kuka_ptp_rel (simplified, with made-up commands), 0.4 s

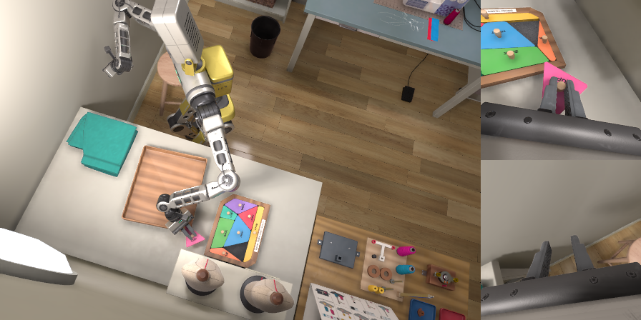R joints 83 56 -101 130 -138 109 128, 400 -307 114, 40 -57 -72, -82 -58 1, 33. L joints -2 84 -16 97 -142 103 124, 279 644 92, -31 73 -62, 92 39 0, 13. Torso joints 392. Base. Camera 296 845 1648, -21 -28 -94, -92 37 10

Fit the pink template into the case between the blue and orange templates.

L: PTP_REL {A1 -6.19, A2 6.32, A3 -0.50, A4 -11.14, A5 13.55, A6 -3.67, A7 7.12}
L: GRIP(0.0)
